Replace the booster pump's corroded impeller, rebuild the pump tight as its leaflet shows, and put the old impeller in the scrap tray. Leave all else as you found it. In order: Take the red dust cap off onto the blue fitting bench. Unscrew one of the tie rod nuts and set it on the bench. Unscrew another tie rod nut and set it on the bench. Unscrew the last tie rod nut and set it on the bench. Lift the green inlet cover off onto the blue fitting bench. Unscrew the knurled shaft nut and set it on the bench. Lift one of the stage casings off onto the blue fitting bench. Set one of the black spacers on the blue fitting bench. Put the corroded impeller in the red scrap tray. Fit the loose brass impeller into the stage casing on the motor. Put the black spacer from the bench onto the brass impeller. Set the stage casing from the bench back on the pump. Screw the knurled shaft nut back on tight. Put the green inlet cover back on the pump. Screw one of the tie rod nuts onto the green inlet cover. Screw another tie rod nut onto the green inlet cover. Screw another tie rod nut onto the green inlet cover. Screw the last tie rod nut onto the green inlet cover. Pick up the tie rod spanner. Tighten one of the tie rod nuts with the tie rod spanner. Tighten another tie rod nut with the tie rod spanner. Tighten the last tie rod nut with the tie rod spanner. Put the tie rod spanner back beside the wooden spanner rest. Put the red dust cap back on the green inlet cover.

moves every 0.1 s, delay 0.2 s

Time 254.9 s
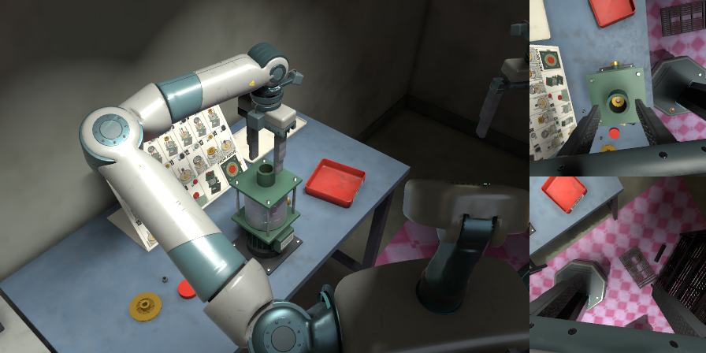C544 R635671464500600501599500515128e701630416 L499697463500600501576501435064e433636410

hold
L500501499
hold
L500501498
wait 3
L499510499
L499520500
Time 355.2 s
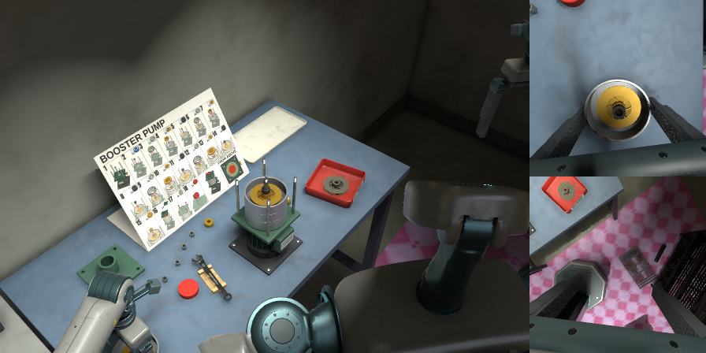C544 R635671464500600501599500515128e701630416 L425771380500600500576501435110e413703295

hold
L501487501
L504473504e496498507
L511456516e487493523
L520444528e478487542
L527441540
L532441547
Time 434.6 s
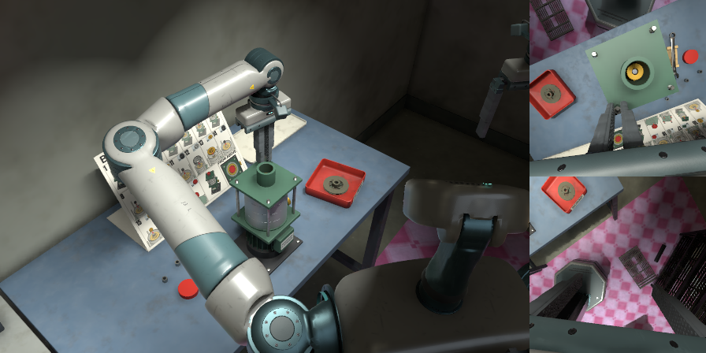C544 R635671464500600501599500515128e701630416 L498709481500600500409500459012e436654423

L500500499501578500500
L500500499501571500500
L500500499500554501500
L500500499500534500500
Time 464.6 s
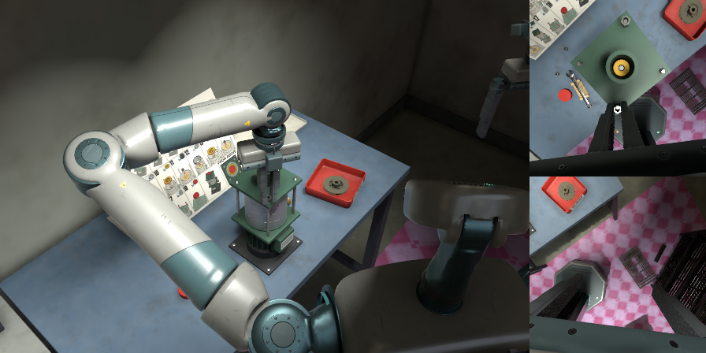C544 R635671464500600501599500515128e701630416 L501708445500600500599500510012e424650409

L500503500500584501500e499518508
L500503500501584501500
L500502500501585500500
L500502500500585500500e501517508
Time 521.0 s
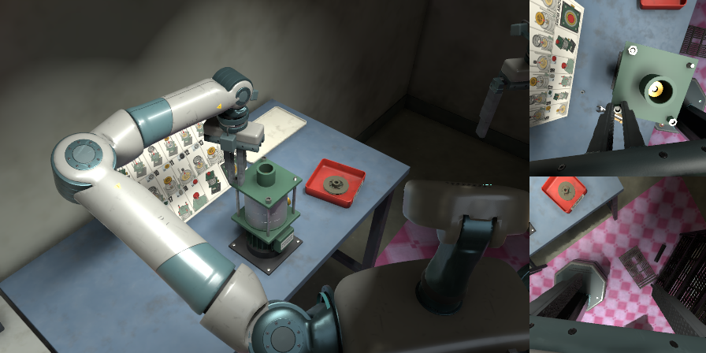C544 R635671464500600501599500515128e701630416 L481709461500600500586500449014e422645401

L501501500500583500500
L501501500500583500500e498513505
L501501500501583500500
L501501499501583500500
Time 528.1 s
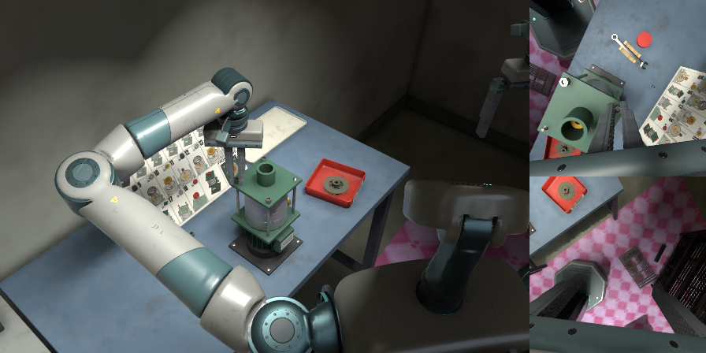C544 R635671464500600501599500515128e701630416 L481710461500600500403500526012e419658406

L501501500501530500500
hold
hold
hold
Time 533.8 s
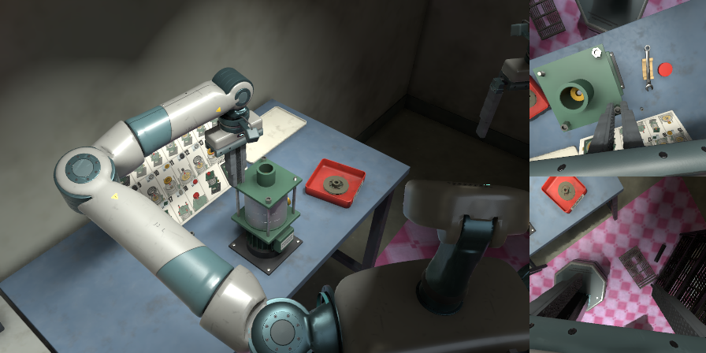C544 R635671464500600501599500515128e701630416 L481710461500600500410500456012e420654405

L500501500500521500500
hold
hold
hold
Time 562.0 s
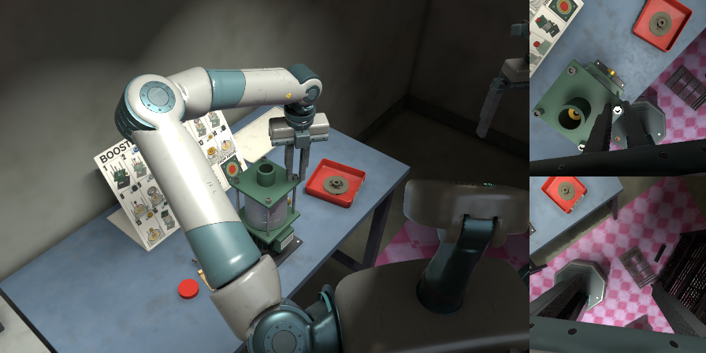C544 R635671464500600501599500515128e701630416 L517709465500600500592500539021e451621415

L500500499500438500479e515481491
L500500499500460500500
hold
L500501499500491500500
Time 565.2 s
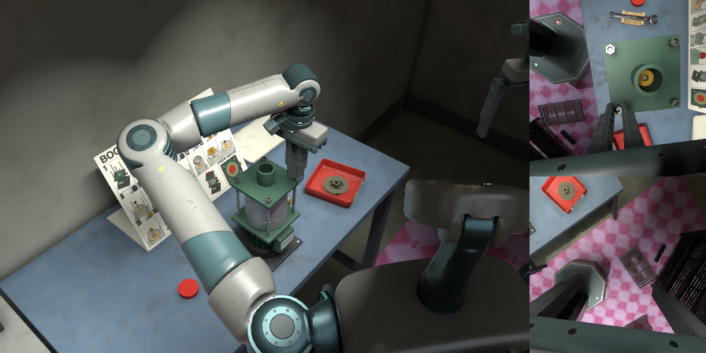C544 R635671464500600501599500515128e701630416 L517709464500600500431500572014e441658429

hold
hold
hold
L500501499500500500510
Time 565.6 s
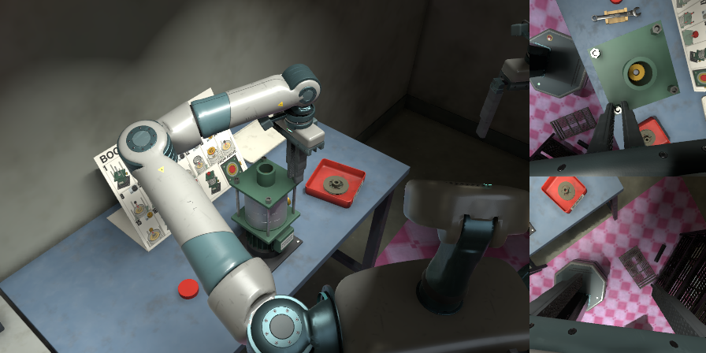C544 R635671464500600501599500515128e701630416 L517709464500600500439500580014e441658429

L500501499500500500507
hold
L500500499
L500500499501497500500
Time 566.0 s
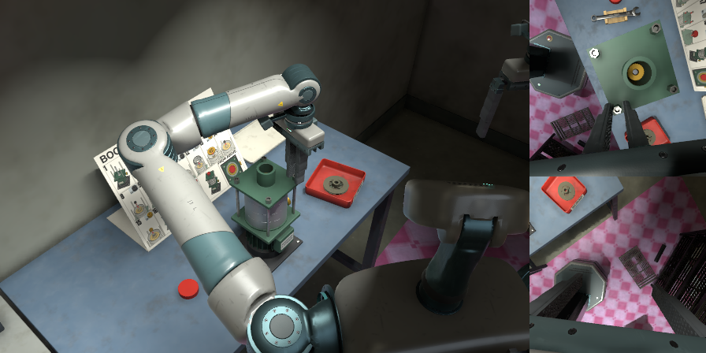C544 R635671464500600501599500515128e701630416 L517709465500600500440500580021e442658429

L500500499500478500500
L500500499500455500500e499487495
L499500499500435500500e501479493
L500501499500424500500
L499500499500420500500e500477491
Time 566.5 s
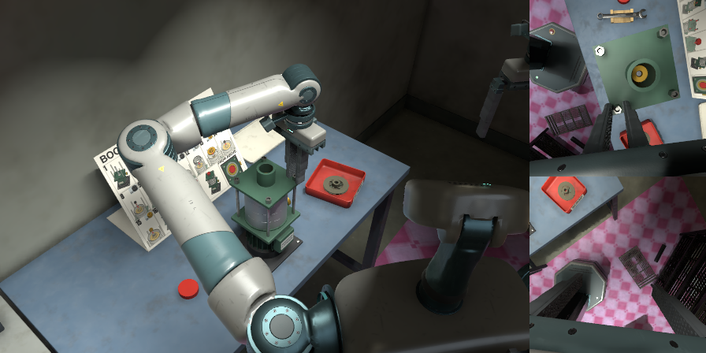C544 R635671464500600501599500515128e701630416 L517709465500600500417500555021e442655428

L500501499500419499500
L500500499500418499500e501478491
L500500498500418499500
L500500499500417499500
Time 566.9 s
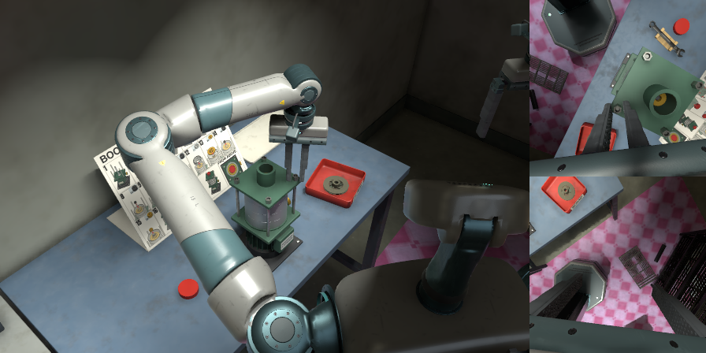C544 R635671464500600501599500515128e701630416 L517709465500600500403500475021e442648426

L500500499500416500500e504478492
L500501499500415500500
L500501499500414500500e505475490
L499500499501413499500
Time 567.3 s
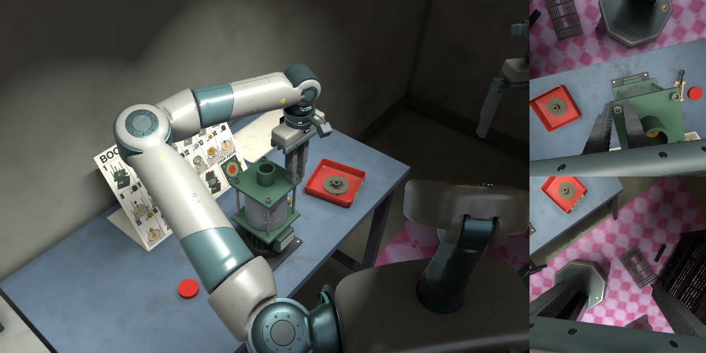C544 R635671464500600501599500515128e701630416 L517709465500600500446500416021e443642423

L499500499501413499500e506475489
L499500499501413499500
L500500498500414499500e510473489
L500500499500414500500
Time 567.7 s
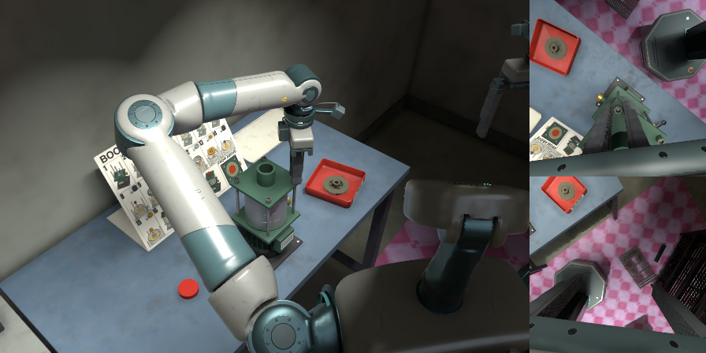C544 R635671464500600501599500515128e701630416 L517709465500600500543500410021e445635420

L500500499500414500500
L500501499500413500500e514471488
L499501499500413499500
L499500499500413499500
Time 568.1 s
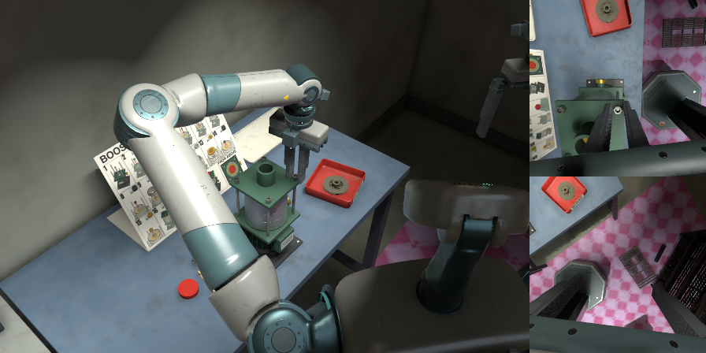C544 R635671464500600501599500515128e701630416 L517709465500600500597500477021e448627417

L499500499501414500500e520468486
L500500499500418500500
L500500499500426500500e517477490
L500500499500443500479e508489495
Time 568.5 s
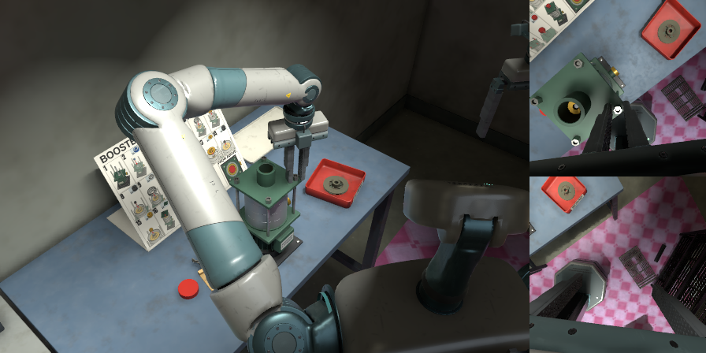C544 R635671464500600501599500515128e701630416 L517709465500600500579500562021e454618413

L499500499500464500500
hold
hold
L500501499500511500500
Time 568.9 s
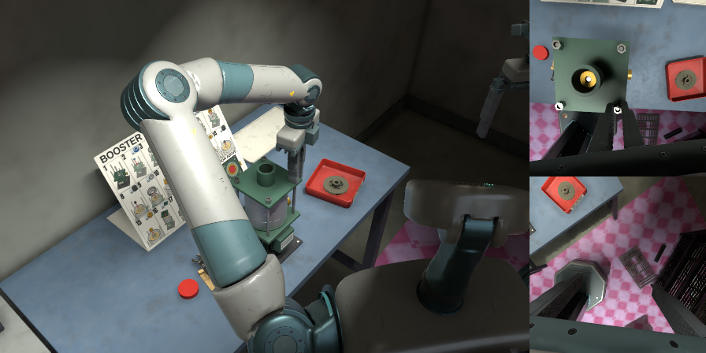C544 R635671464500600501599500515128e701630416 L517709465500600500542500591013e456615412

L500501499500536500500
L500501499500559500500
L500501499500574500500
L500501499500580500500e482529512
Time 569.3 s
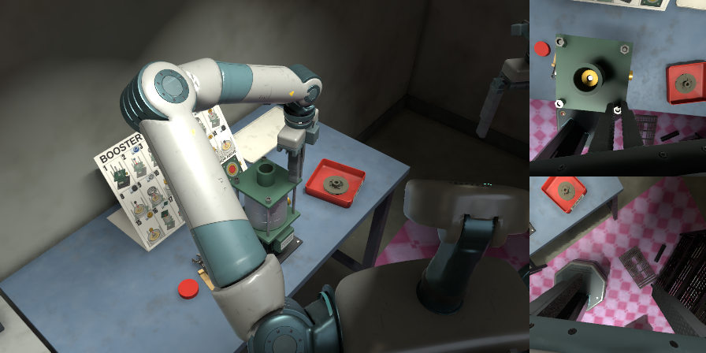C544 R635671464500600501599500515128e701630416 L517709465500600500562500579012e454618414

L500501499500582500500
L500501499500583500500
L500501499500584500500e486527511
L500501499500584500500
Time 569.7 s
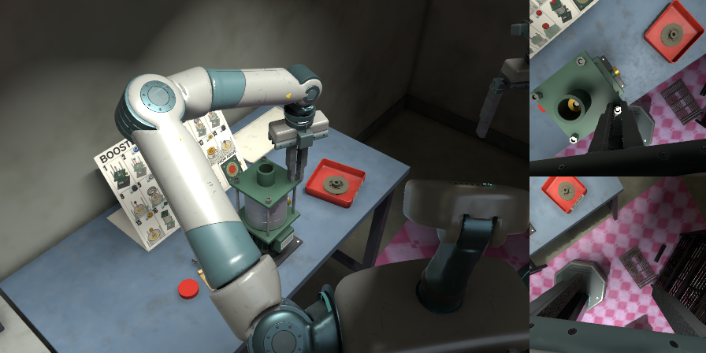C544 R635671464500600501599500515128e701630416 L517709465500600500598500518012e448627417

L500501499500584500500
L500501499500584500500e491525510
L500501499500584500500
L500501499500584500500
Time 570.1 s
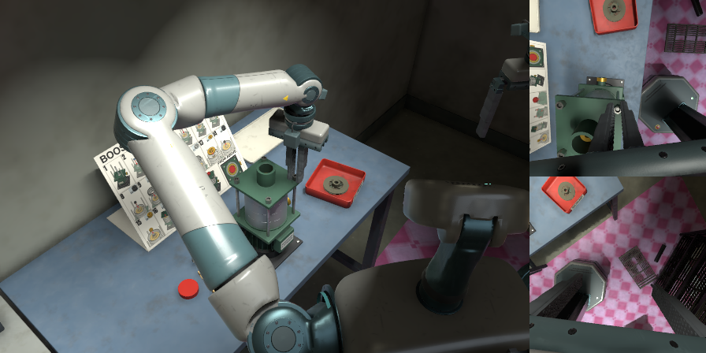C544 R635671464500600501599500515128e701630416 L517709465500600500577500436012e445635421

L499501499500584500500e494523509
L499501499500584500500
L499501499500584500500
L499501499500584500500e497521508
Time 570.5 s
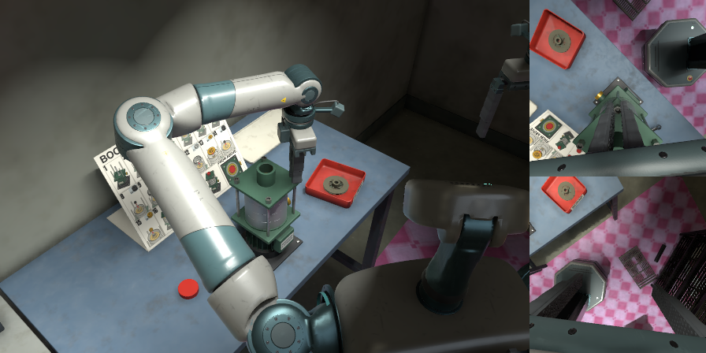C544 R635671464500600501599500515128e701630416 L517709465500600500500500400012e443642423

L499501499500584501500
L500501500501584501500
L500501500501584501500e498519507
L500501500501584501500
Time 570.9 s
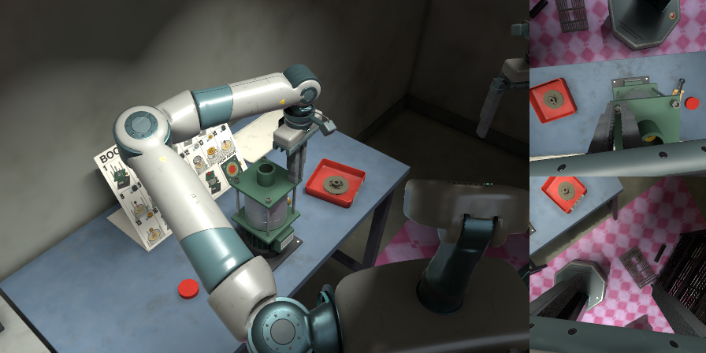C544 R635671464500600501599500515128e701630416 L517709464500600500424500436012e442649426

L500501500500584500500
L499501500500574500500e500515506
L499501500500557500500
L499501500501537500500
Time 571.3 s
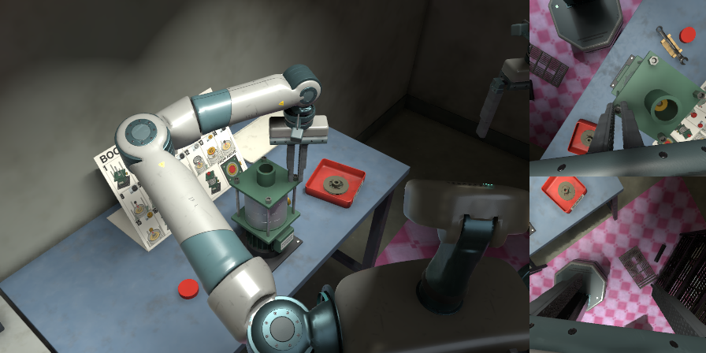C544 R635671464500600501599500515128e701630416 L517709464500600500404500526012e441655428

hold
hold
hold
hold
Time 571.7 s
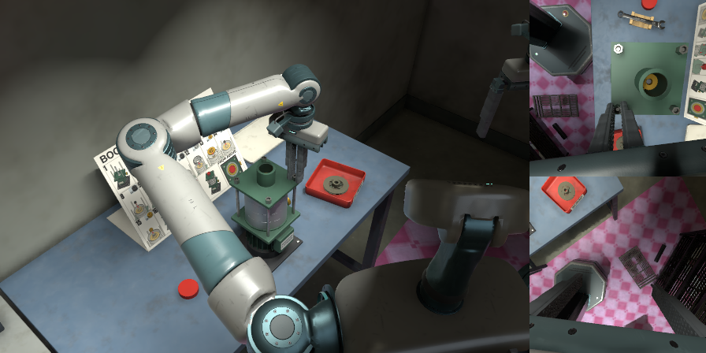C544 R635671464500600501599500515128e701630416 L517710464500600500417500555012e441656428

hold
hold
L500501500501515500500
L500501500501528501500
L500501500501529501500
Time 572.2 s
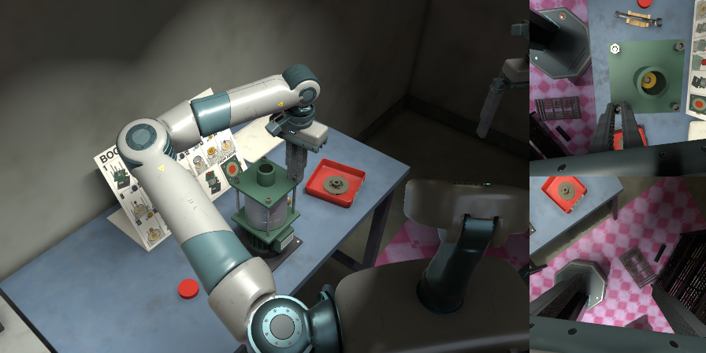C544 R635671464500600501599500515128e701630416 L517710464500600500418500558012e441656429

hold
hold
L499501500500503500500
hold
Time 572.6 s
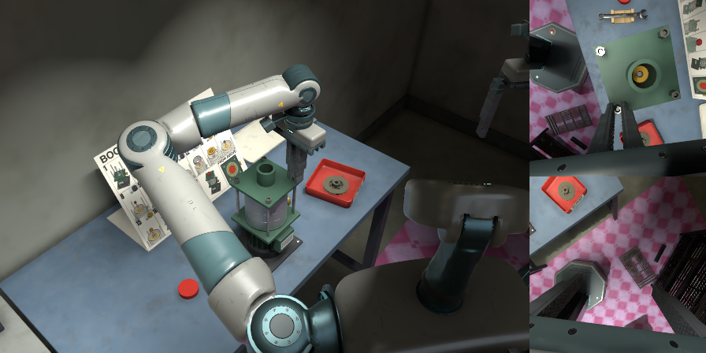C544 R635671464500600501599500515128e701630416 L517710464500600500435500576012e442658429

hold
hold
L500501500500499500510
L500501500501499500509
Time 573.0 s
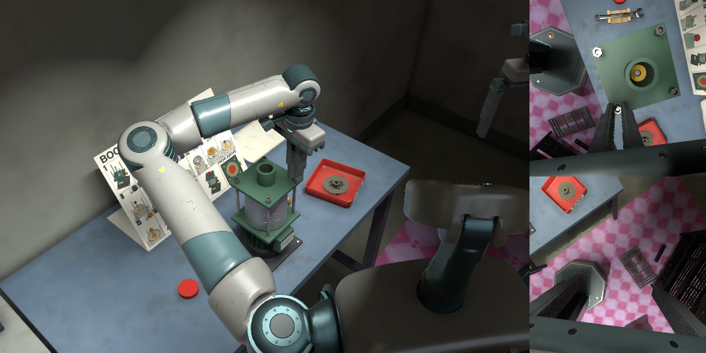C544 R635671464500600501599500515128e701630416 L517710464500600500436500577012e441658429

L500501499500496500500
L500500498500476500500e500492497
L500500498500453500500e501476492
L500500499500434500500e500468488
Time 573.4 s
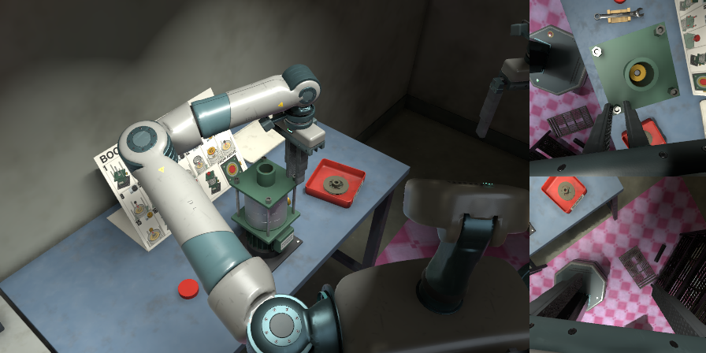C544 R635671464500600501599500515128e701630416 L517710465500600500428500570021e441658429

L500500499500425500500
L500500499500432499500
L500500499500446499479e501484494
L499501499500466499500
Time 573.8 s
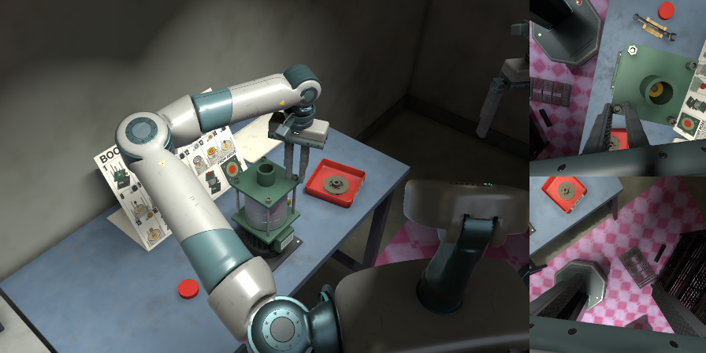C544 R635671464500600501599500515128e701630416 L517710465500600500401500513021e442650426

L500501499500482500500
L500501498500492500500
L500501498500498500500
L500501498500511500500
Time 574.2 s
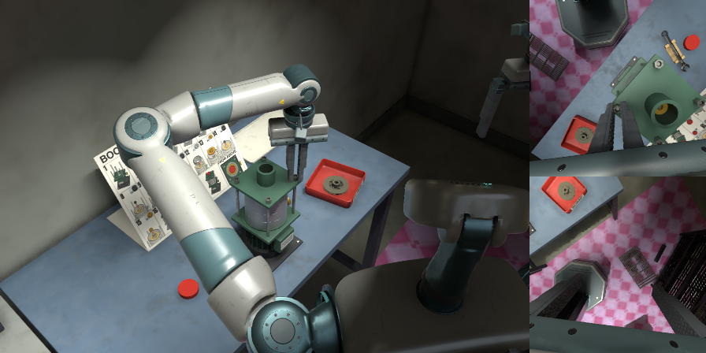C544 R635671464500600501599500515128e701630416 L517710465500600500401500483012e442647425

L500501498500527500500
L500501498500529500500
L500501498500522500500
hold
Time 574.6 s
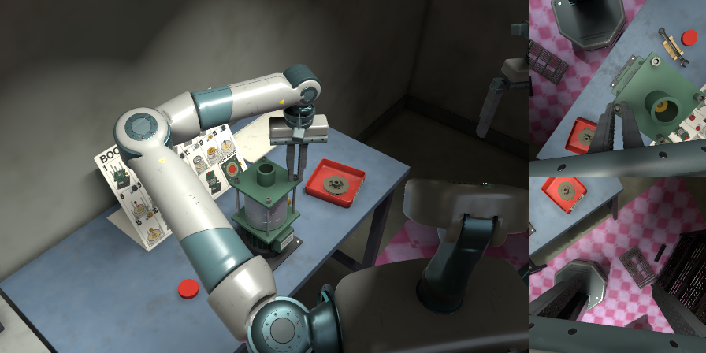C544 R635671464500600501599500515128e701630416 L517710465500600500400500500012e442649426

hold
hold
hold
L499501498500516500500
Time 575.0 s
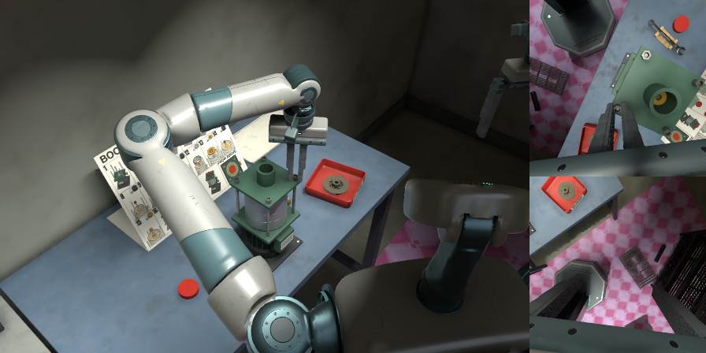C544 R635671464500600501599500515128e701630416 L517710465500600500400500510012e442649426

L499501498500529500500e500504501
L499501498500530500500
hold
hold
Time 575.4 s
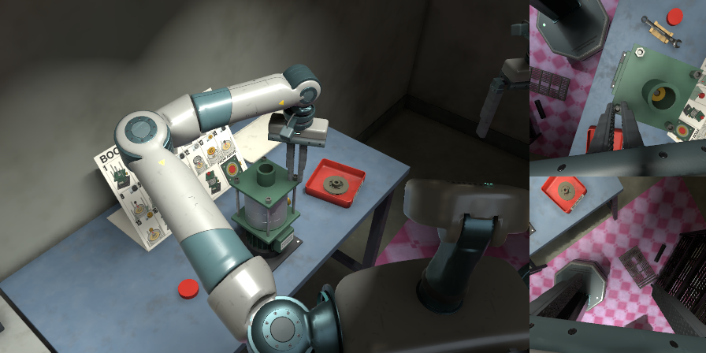C544 R635671464500600501599500515128e701630416 L517710465500600500405500532012e442650426

hold
hold
hold
L499501498500501501512
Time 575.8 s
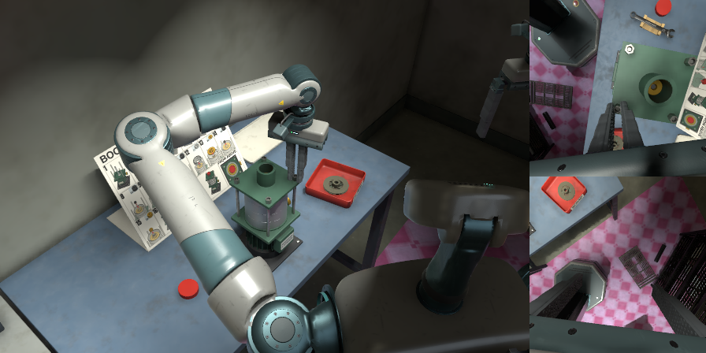C544 R635671464500600501599500515128e701630416 L517710465501600500407500536012e441651426

hold
hold
hold
hold
